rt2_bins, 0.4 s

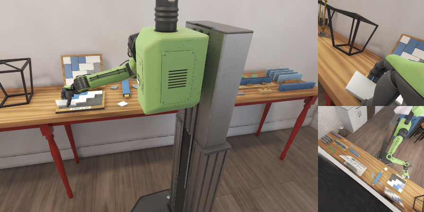R 454 -536 89, 37 -15 -92, 30 -92 27, 45, tips 15 16 124, 24 76 125, 6 76 125, -10 43 56. Base. Camera 252 531 628, -28 -81 -51, -95 31 2

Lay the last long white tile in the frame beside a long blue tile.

0 128 128 128 128 128 128 174 128 128 128 128 128 128 128 128 128 128 128 128 156 128 127
